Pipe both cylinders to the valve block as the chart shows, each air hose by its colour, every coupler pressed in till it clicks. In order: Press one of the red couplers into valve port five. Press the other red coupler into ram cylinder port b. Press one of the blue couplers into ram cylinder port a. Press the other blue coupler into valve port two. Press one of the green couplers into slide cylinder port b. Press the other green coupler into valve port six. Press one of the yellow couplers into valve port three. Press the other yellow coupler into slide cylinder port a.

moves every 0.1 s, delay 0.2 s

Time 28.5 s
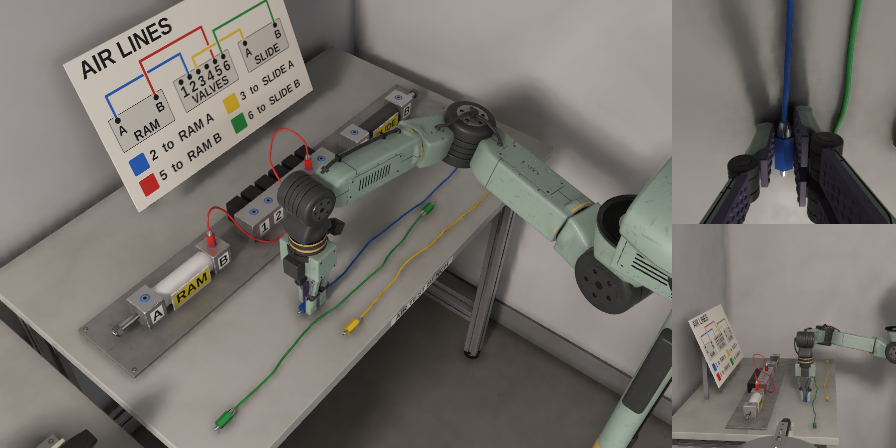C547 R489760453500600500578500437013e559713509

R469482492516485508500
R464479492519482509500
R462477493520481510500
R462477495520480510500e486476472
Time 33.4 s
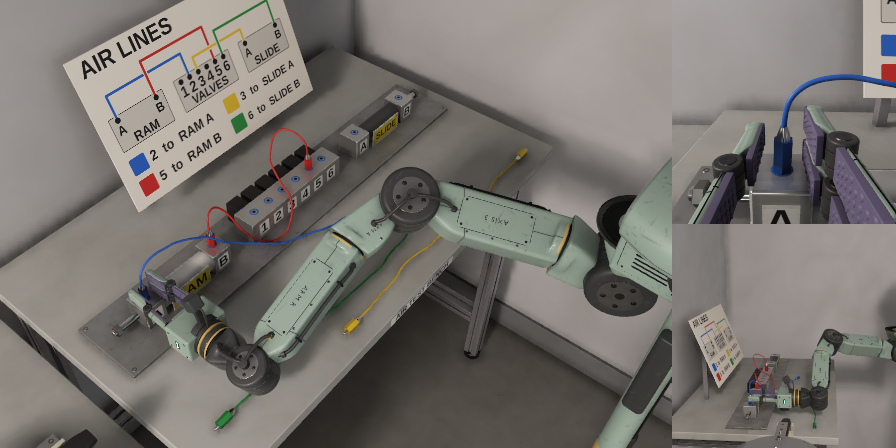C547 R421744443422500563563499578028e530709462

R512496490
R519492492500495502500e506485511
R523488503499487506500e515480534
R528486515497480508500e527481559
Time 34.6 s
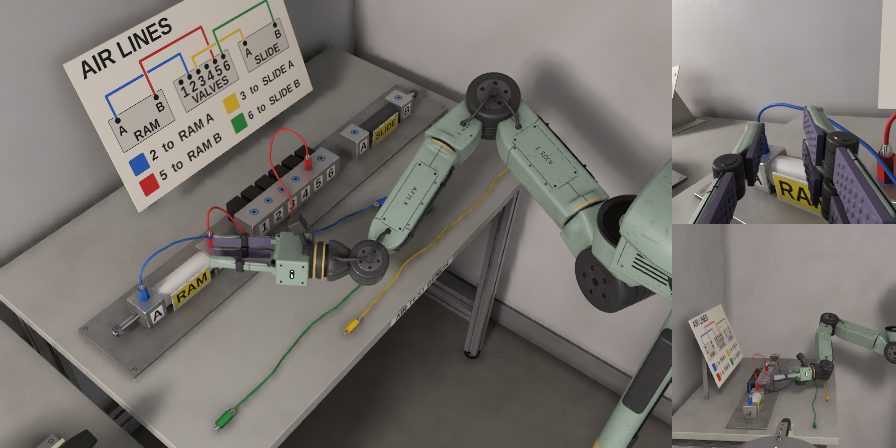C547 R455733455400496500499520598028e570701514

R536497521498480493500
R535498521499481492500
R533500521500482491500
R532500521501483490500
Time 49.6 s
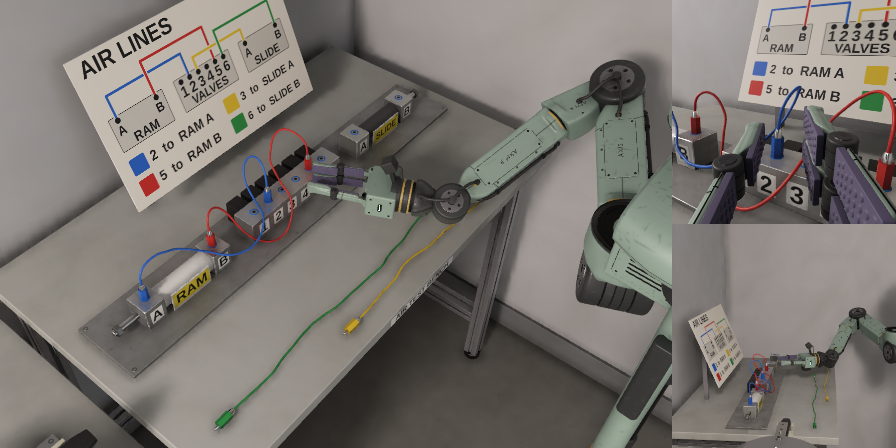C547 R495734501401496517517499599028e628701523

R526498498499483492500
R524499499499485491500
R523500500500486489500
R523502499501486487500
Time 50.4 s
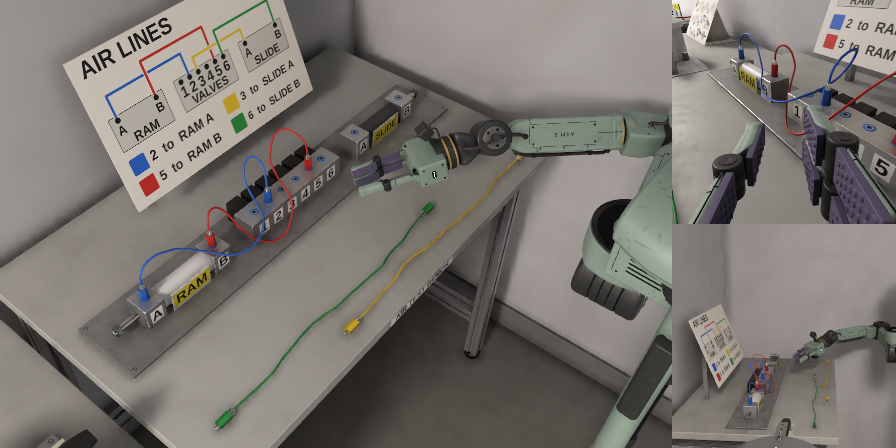C547 R516734500407525473472502596028e663721513

R524510500508484477500
R522511501511485477500
R520512503512486478500
R520513505514486478500
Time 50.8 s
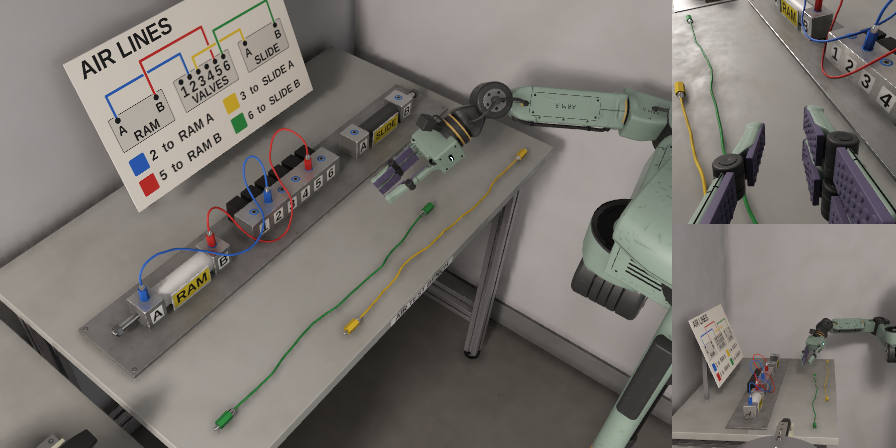C547 R527738500428555458453505588028e661715513

R519513506515487479500
R518513507516487479500e473468502
R516513508517487480500e472482506
R515514510519488481500e473493509
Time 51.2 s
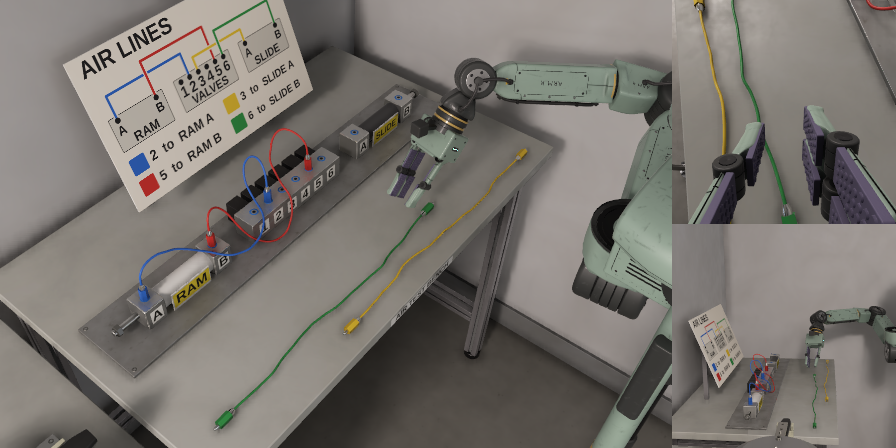C547 R535743502456581461438504579028e653699514

R515514512520488482500e474498510
R515514513521488483500e475501510
R513513512520489485500e477505509
R509511510516491489500e482505507
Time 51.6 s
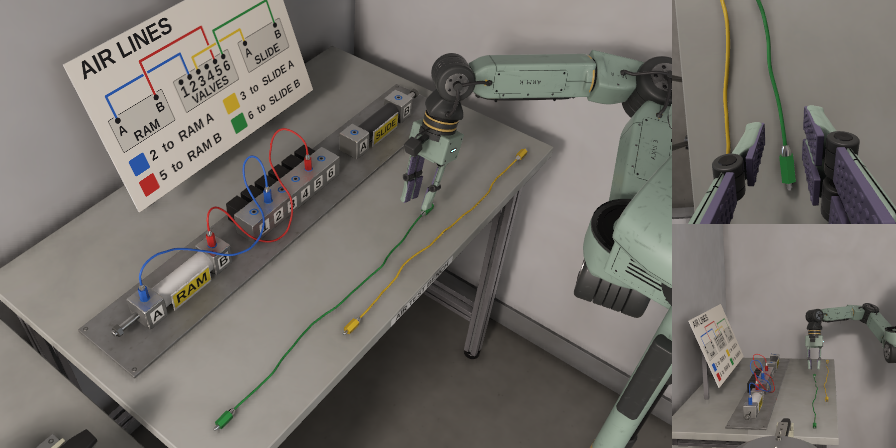C547 R542749506485597480427503568028e642695517

R505507507511494493500e488500503
R502503503
R500501501502499499500
hold
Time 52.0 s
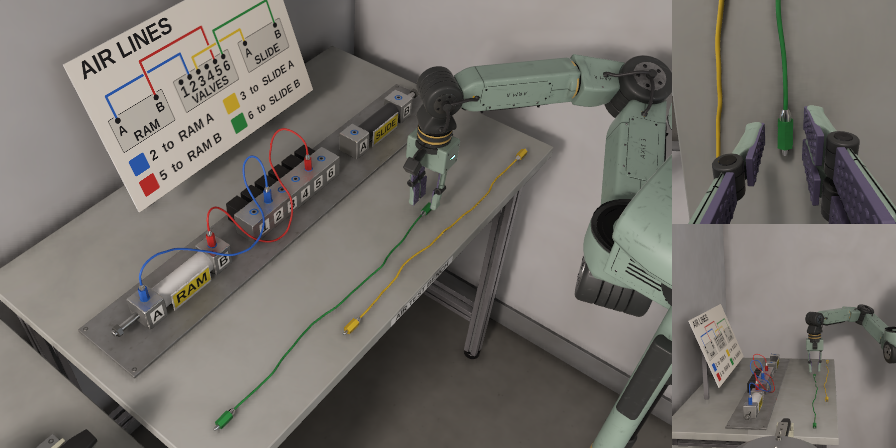C547 R545753510500600499420501560028e635697520

R500500500
R500504500
R500514500500501500500
R500521500
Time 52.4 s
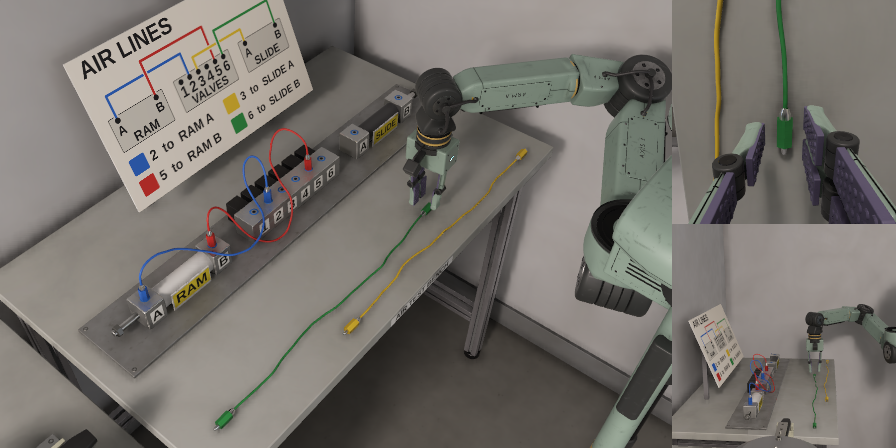C547 R545753510500600500419500559028e635696520

R500518500500501501500
R500510500500501501472
R500504500
hold
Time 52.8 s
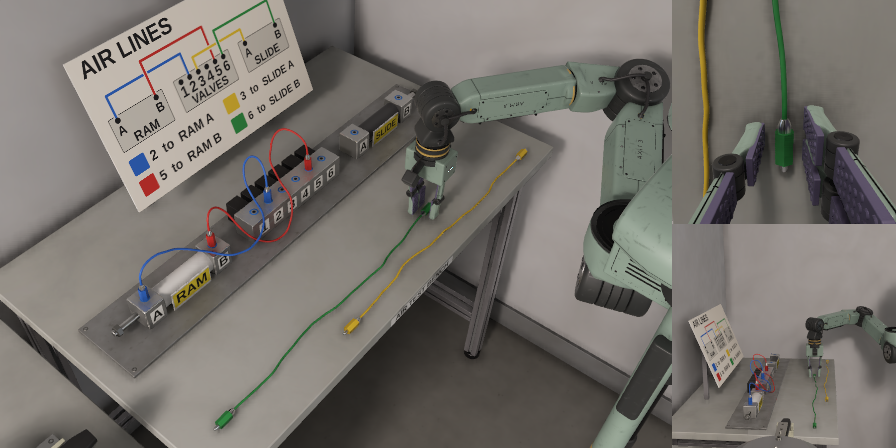C547 R545760510500600500420500560028e635699521

hold
hold
hold
hold
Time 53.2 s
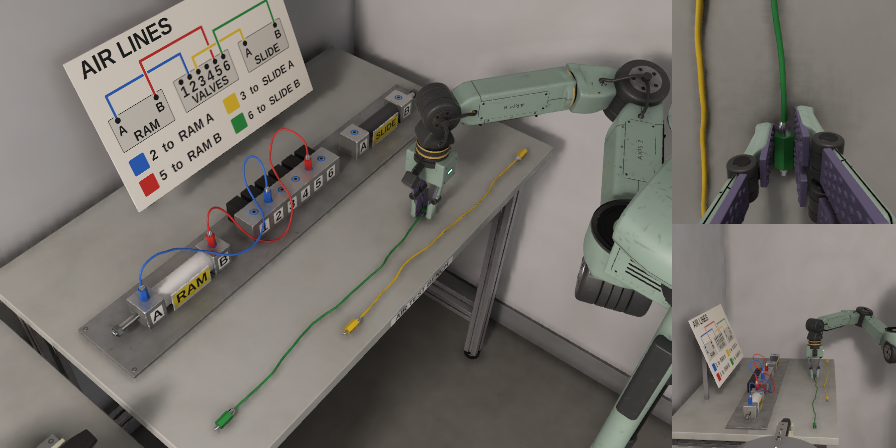C547 R545761510500600500421500561014e635699521

hold
R500499500
R500495500
R501491502498498500500
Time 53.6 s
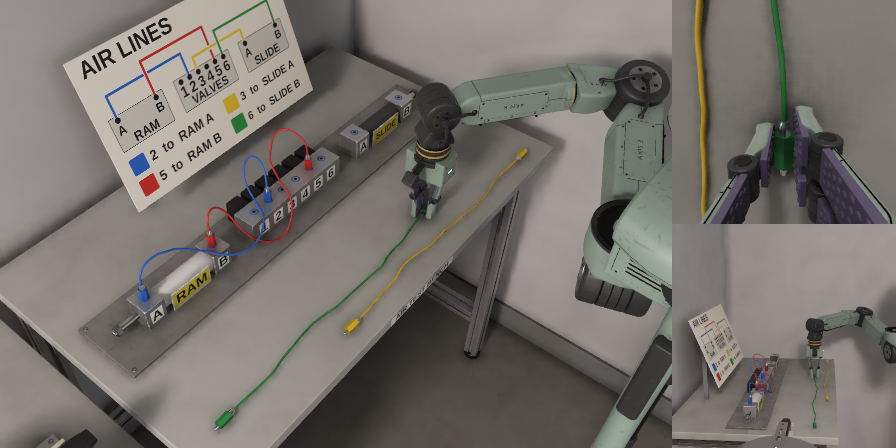C547 R545761510500600500421500561013e635699521

R505489506491495500500
R510488511483492500500
R513486516476491499500
R513483518472493499500
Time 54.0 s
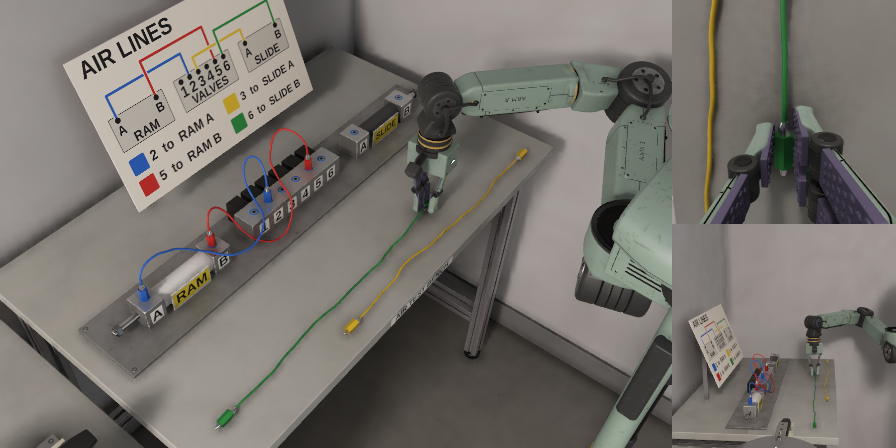C547 R547757512500600491418505557013e636700521

R511481520471498500500e496511504
R509480521472503501500e497505502
R506479521474509503500e499509502
R503480521476515505500
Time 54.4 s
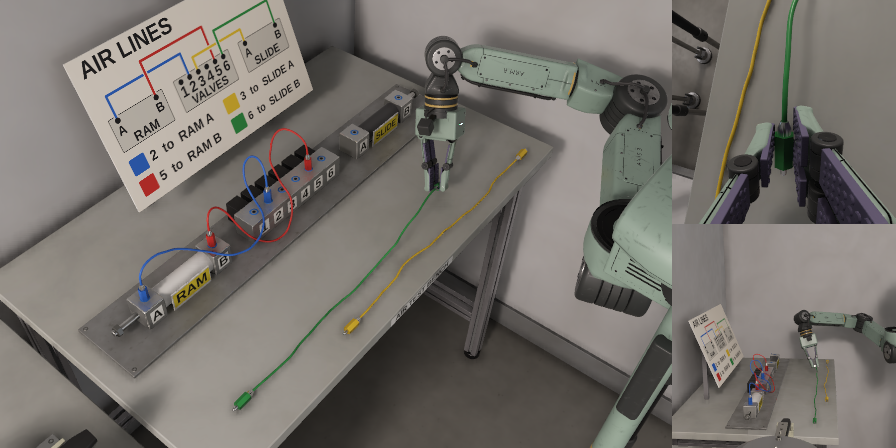C547 R552750520501589454414524545013e637709523

R499482521479519506500
R497483520482522508500
R494485518485523510500
R493487519488525511500
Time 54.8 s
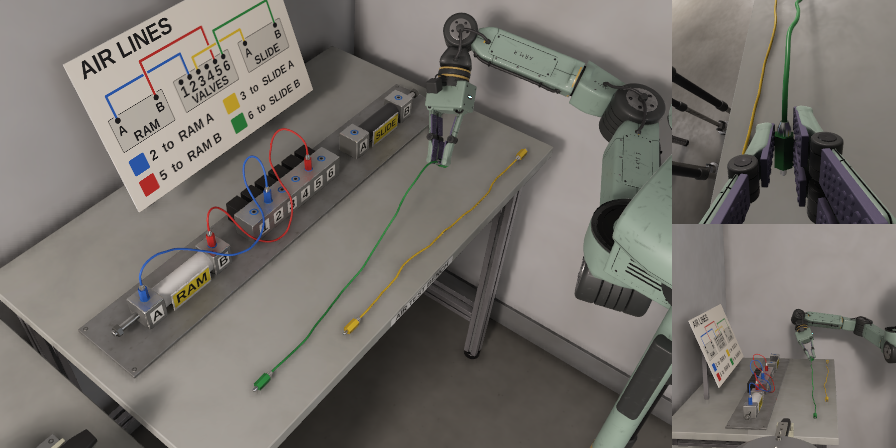C547 R552741528481568429423534554013e639714523

R492489519491526511500
R492490519493527512500e534515486
R491491520495527512500
R490492521498527512500
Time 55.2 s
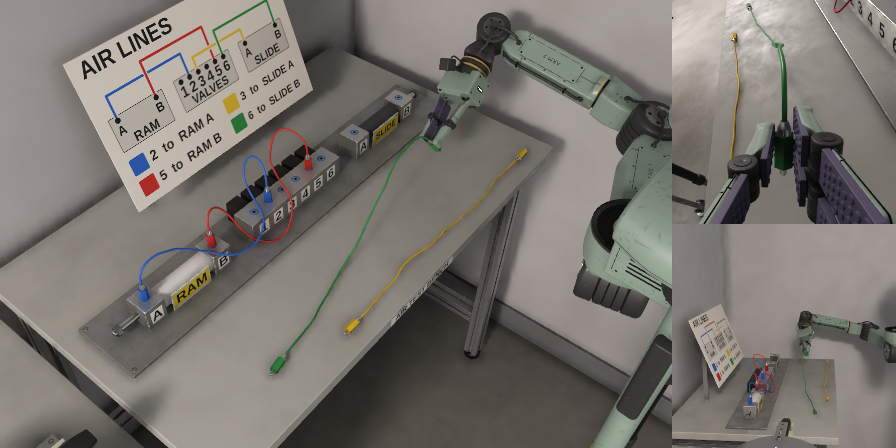C547 R550736536446551433440533573013e648722521

R490493521500528513500
R490495522501528513500
R491497523502528512500
R490498524504528511500
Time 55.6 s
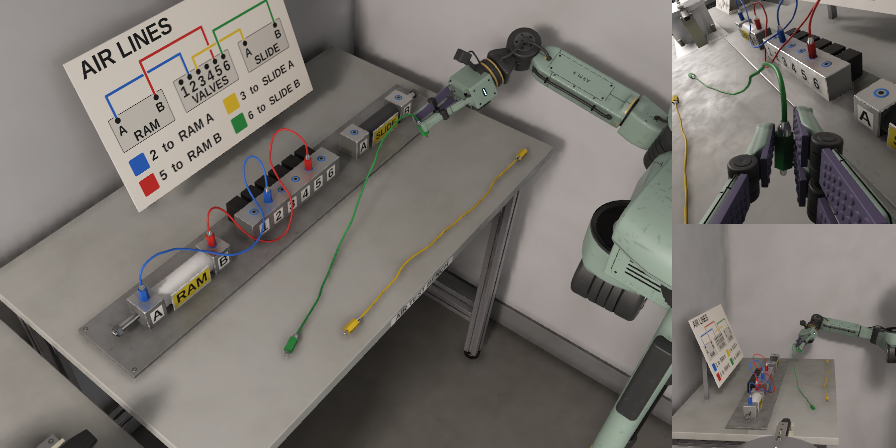C547 R546733545417537459467527591013e662728514

R491499525506528510500
R491500527507528509500
R492502529508527508500
R493503530509526507500
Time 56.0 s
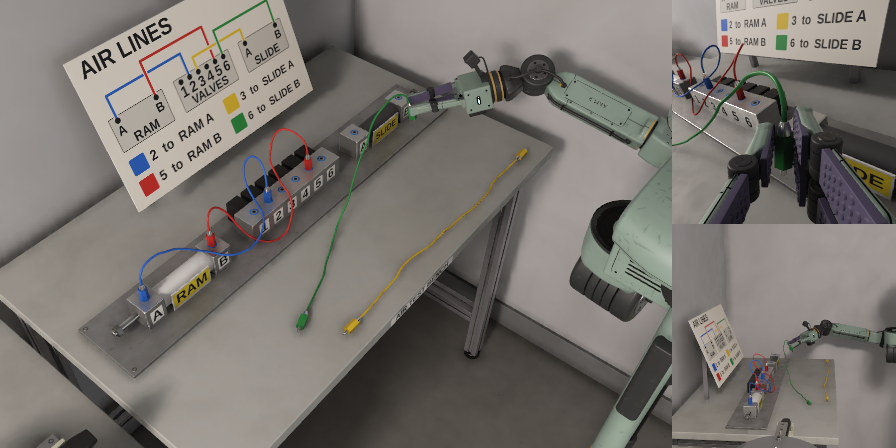C547 R542732556403524497502519598013e672734506

R493505531509525506500
R494508534510525506500
R495510538510525505500e475431512
R498511540510523504500e465444517
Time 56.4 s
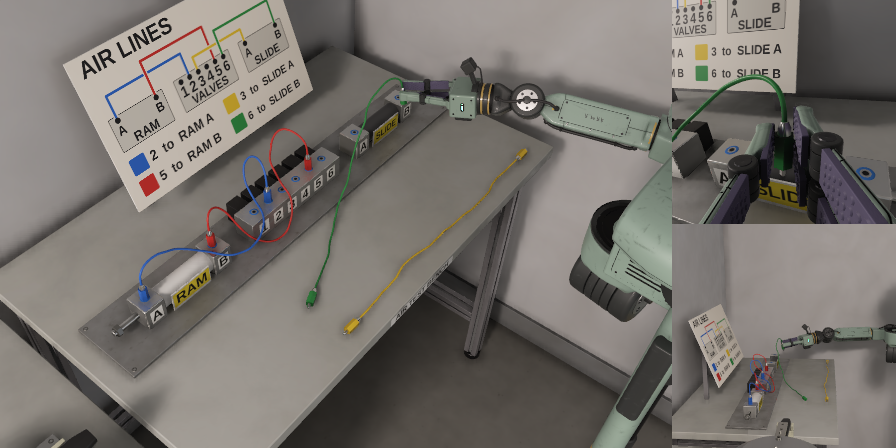C547 R539733569407512534536510593013e675725503

R501511536509519502500e468467516
R501509525506512501500
R500505513503506500500
hold
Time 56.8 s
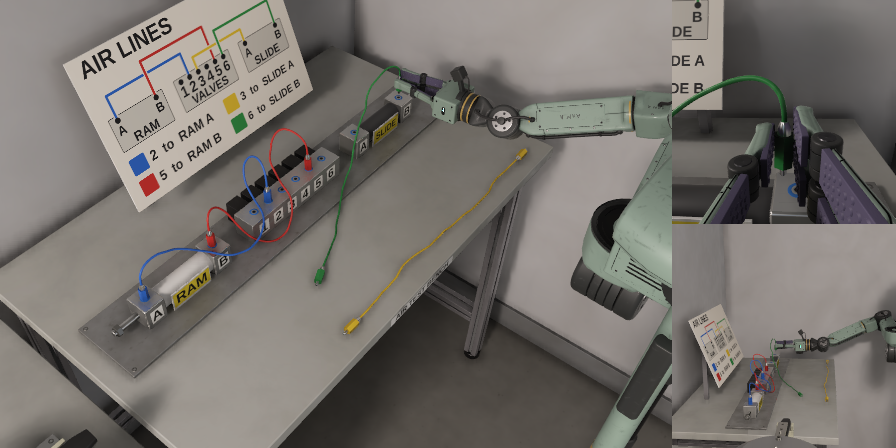C547 R538738584420501561561501579013e664706509

hold
hold
hold
hold
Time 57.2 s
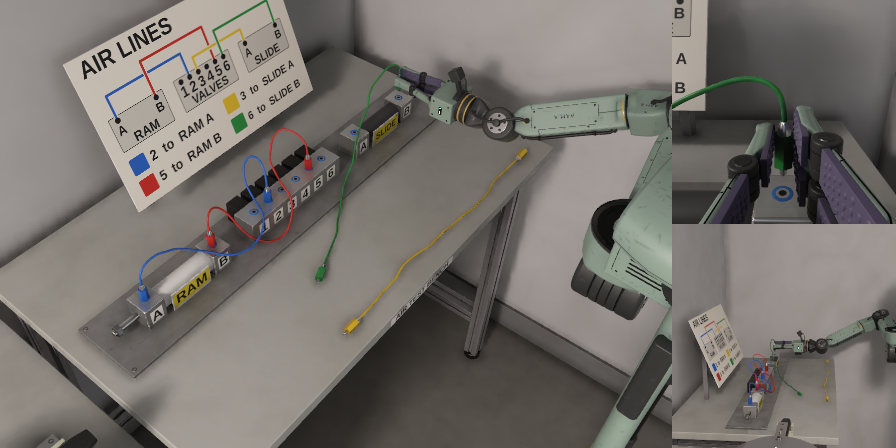C547 R538738586422500563563500578013e661705511

R499500500
hold
R499500500
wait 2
R501506500
R501512500
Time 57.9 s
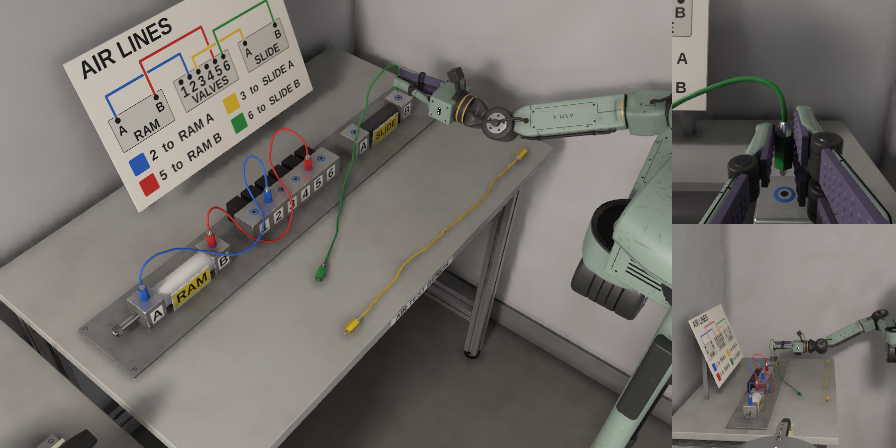C547 R538738586422500563563500578013e661705511

R501513500
R500510500
R500509500
R500511500
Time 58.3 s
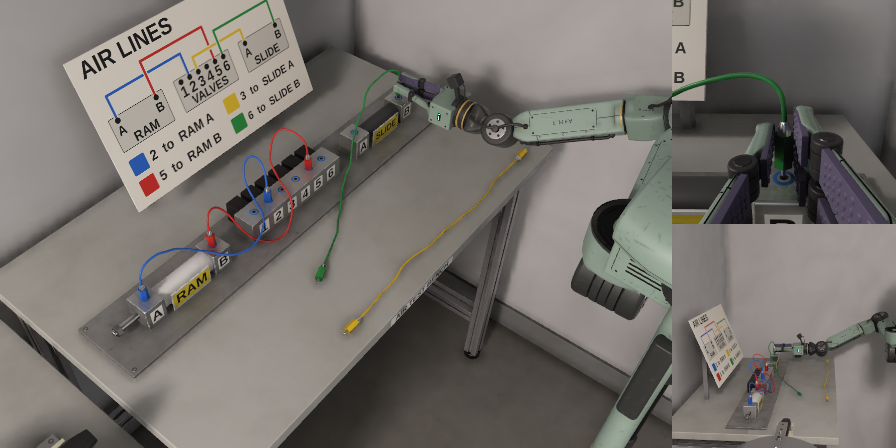C547 R538742586422500563563500578013e662708511

R500513500
R500515500
hold
R499509500
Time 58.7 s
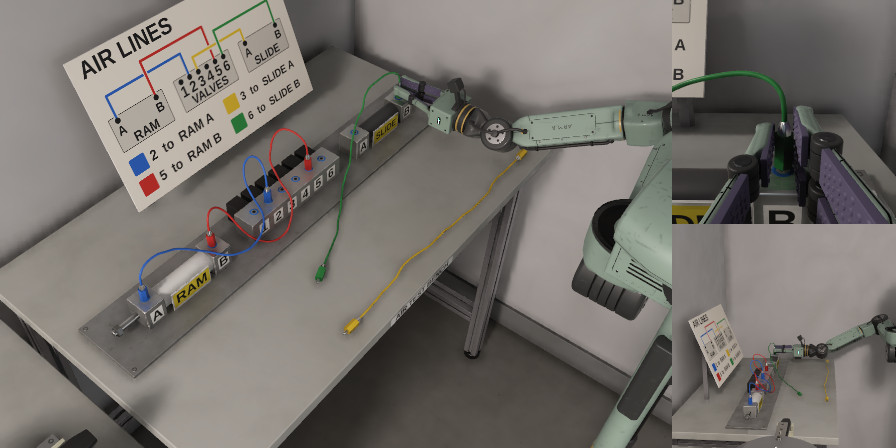C547 R538744586422498563563500578013e662712512

R499504501
R499499501
R499497500
hold
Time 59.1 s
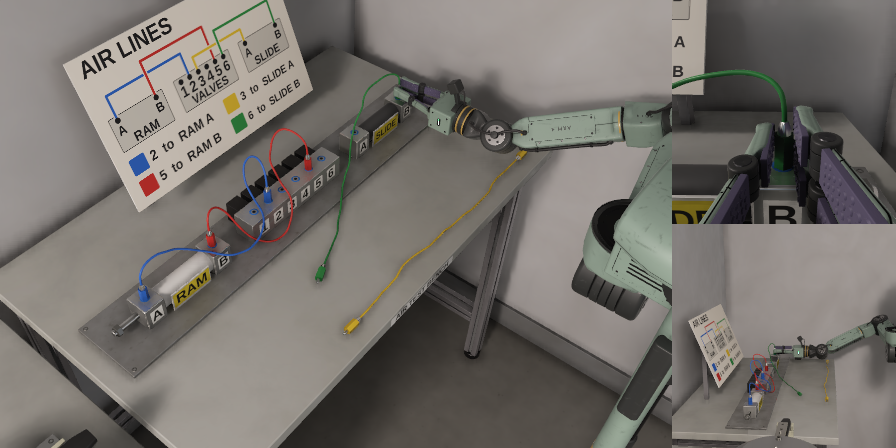C547 R538745586422499563563500578013e662712512

hold
R500499500500500500500
hold
hold
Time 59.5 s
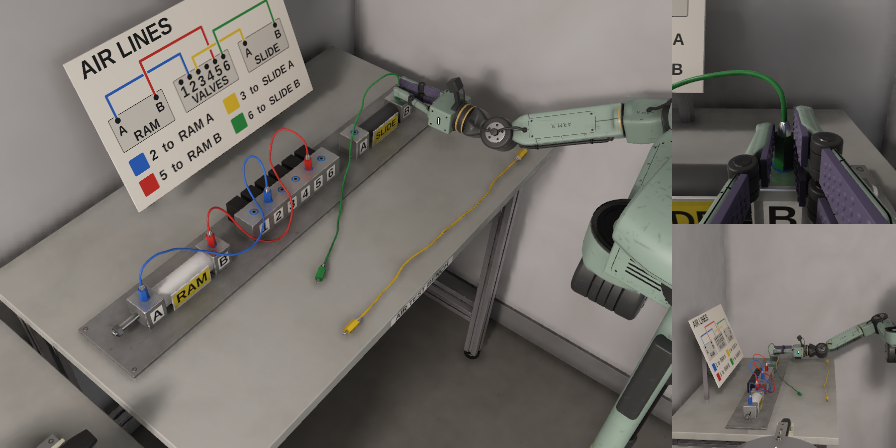C547 R538745586422501563563500578013e662710512

hold
R500500500500500500515
hold
hold
hold
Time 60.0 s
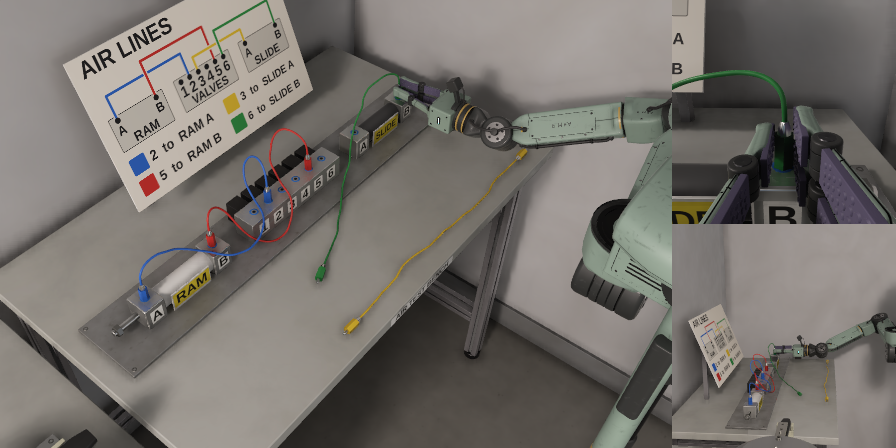C547 R538745586422501563563500578014e662710512

hold
hold
R501500499
R507497494500500501500
R513493488
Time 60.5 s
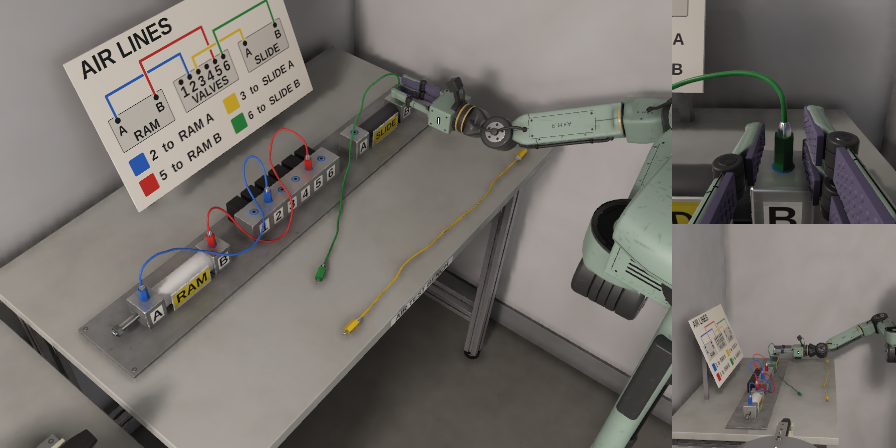C547 R538745586422501563563500578028e661710512

R506490479495503505500
R491488472489506511500
R479489465484508514500
R477490462481510514500
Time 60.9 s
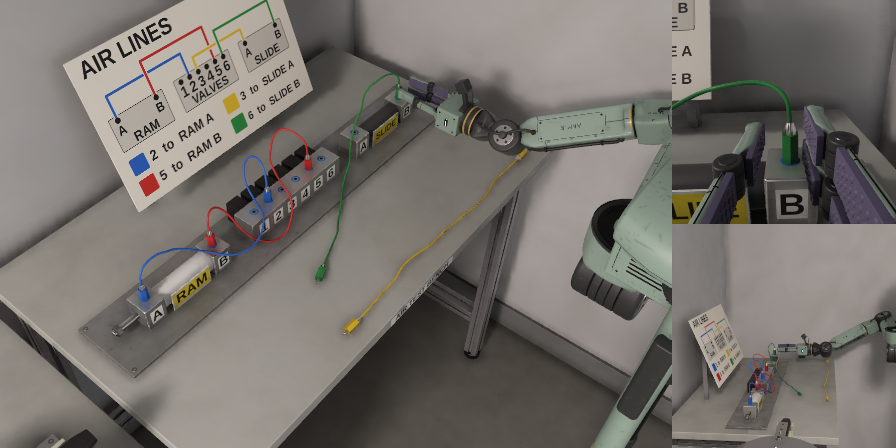C547 R541742580424500565565507576028e665707509

R478490459479511513500
R480491459478510510500e479495510
R481493458477509508500e481502511
R482495456476508506500e480505512
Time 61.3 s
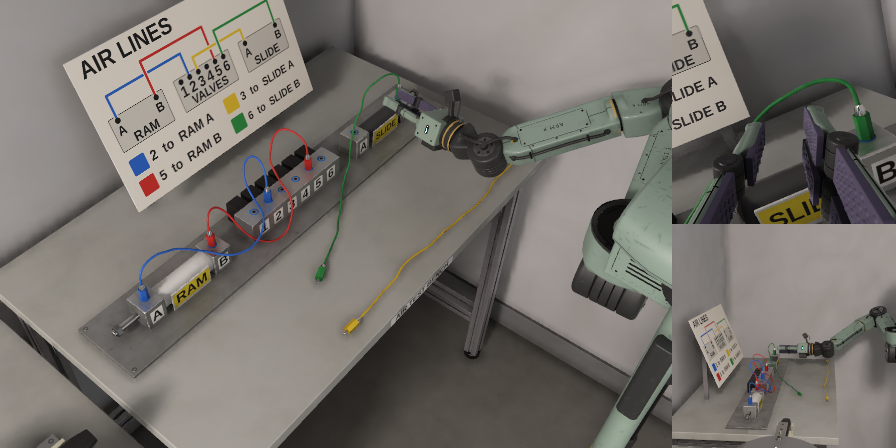C547 R532737564434505575570539559028e657700512

R483497455476506504500e476496509
R483499454475504502500e476489507
R484500453475502499500e477500509
R484503451474500497500e477507511
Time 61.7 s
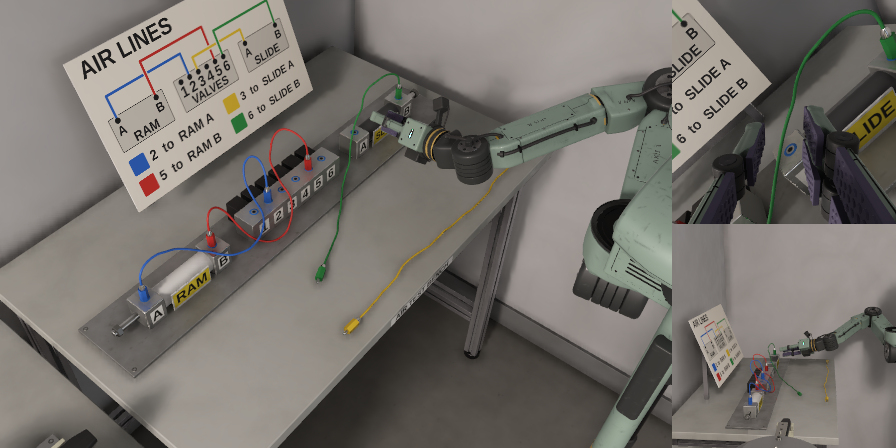C547 R525736545441527576571561534028e649700516

R483507450474499494500e472498509
R483508450475498492500
R482511449475498489500
R481513448475498487500
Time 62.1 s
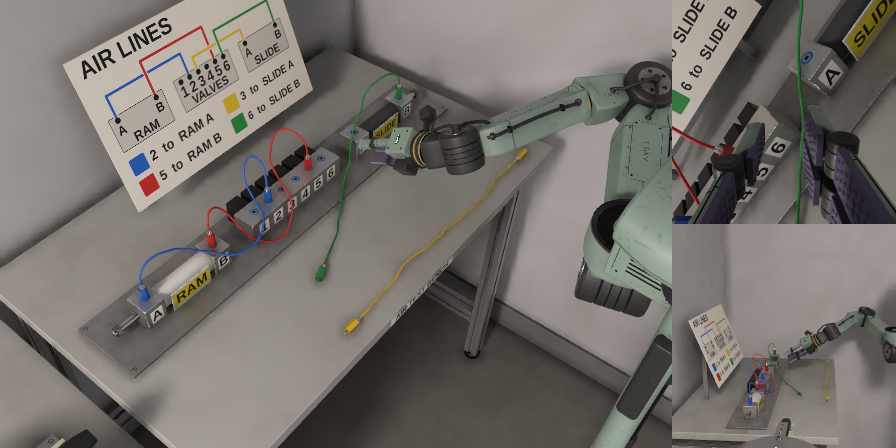C547 R518737525443556561575565510028e639700520

R480514451476500485500e449492504
R480514451477501484500e445494502
R479515451479502483500e440498499
R477516450479502481500e434501495
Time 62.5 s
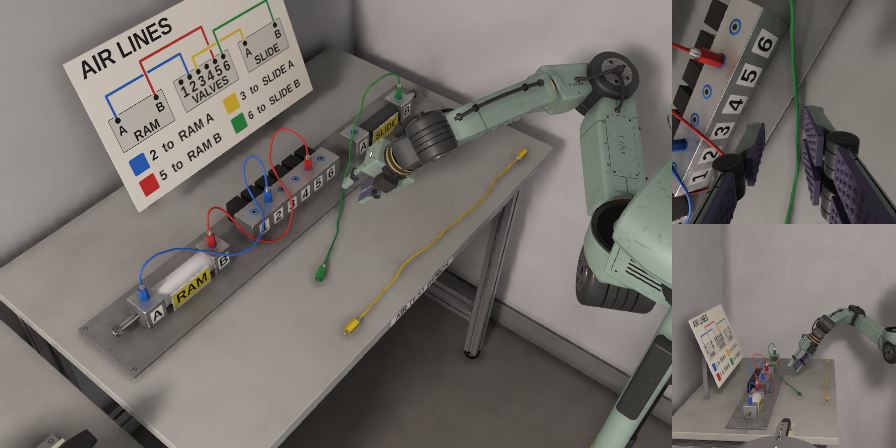C547 R510743503456583536586550490028e620696522

R475517452481503480500e431505490
R475516453484504479500e430508485
R478514459488503481500e440508483
R483510470491502486500e456506484
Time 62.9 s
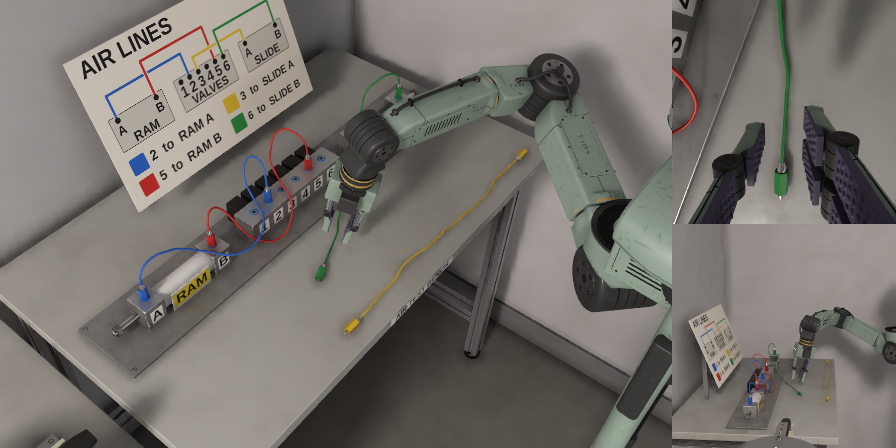C547 R501750483483598511595519476028e594696521

R492505485495501493500
R497502495
hold
hold
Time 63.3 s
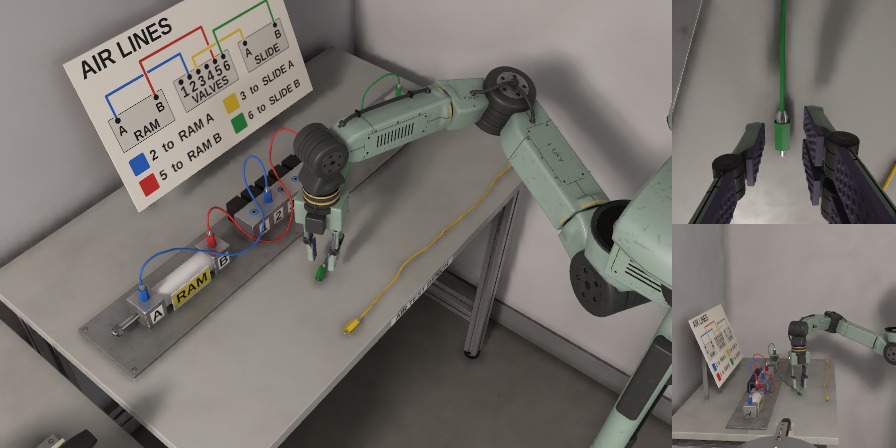C547 R495753472501600500596499473028e574699515

hold
hold
hold
R501500501
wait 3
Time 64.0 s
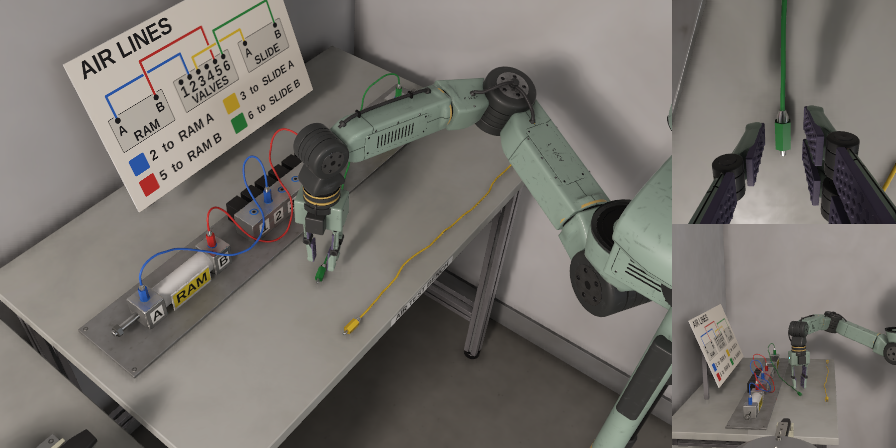C547 R495753472500600500596500473028e575699515

R499510499500499500500
R498520498501498500500
R498521498
R499513500500499500472
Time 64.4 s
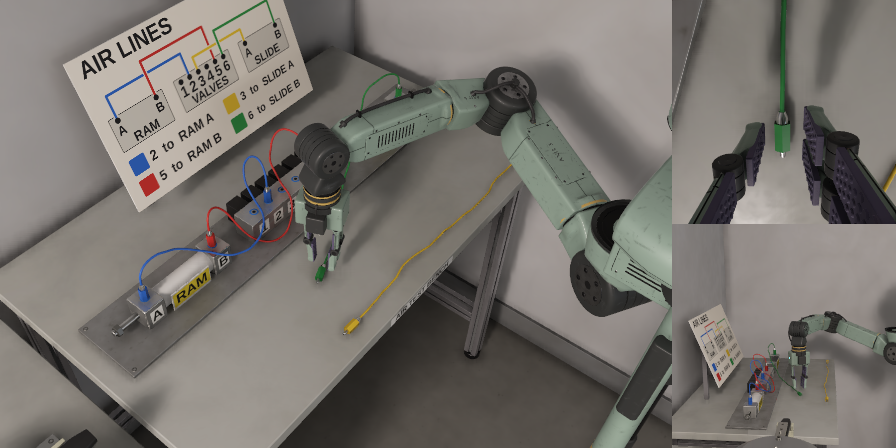C547 R495754472500600500596500473028e575700515

R500505500
hold
R500500500
hold
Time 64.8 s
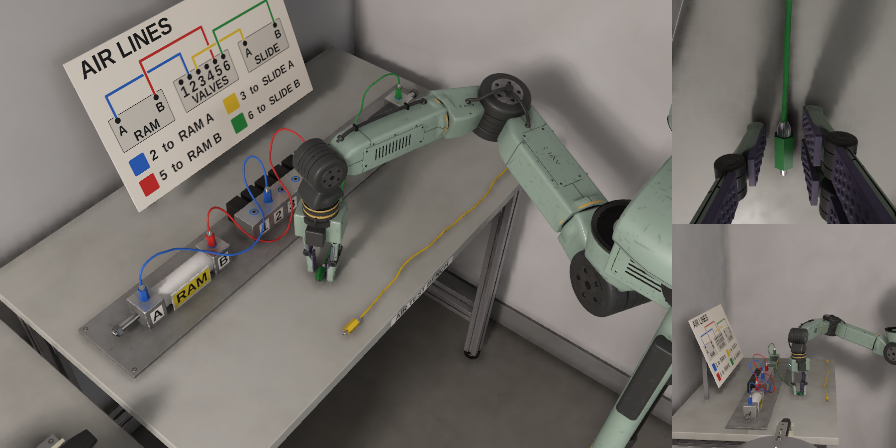C547 R494761472500600500597500475024e573703515

hold
hold
hold
R500499500
